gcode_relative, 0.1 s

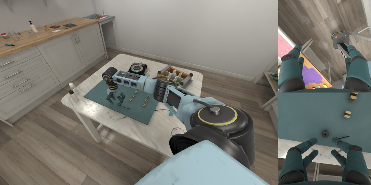R 569 -274 73, -1 0 -100, -84 -54 1, 35, tips 19 -26 131, 19 26 131, -19 26 131, -19 -26 131. L 359 371 475, 0 0 -100, -19 -98 0, 112, tips 19 66 131, 19 -66 131, -19 -66 131, -19 66 131. Base. Head -43 46. Camera 113 -54 653, 51 -48 -71, -68 -73 0

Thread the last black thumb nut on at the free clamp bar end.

T1 G91 G1 X0.0 Y0.2 Z-0.9 A0.0 B0.0 C0.0 S35.5
